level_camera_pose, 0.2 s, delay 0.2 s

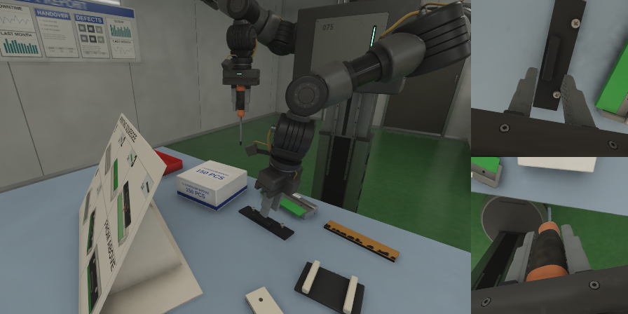R 18 136 800, 0 100 0, -96 0 29, 29. L 87 335 509, -15 97 16, 73 0 68, 30. Base. Camera 392, 0 36 93, 100 0 0
R505534450500600500404500529029 L522584377485597516573500568030 B500500500

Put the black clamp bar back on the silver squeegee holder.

R505534450500600500404500529000 L519591380485597516573500568030
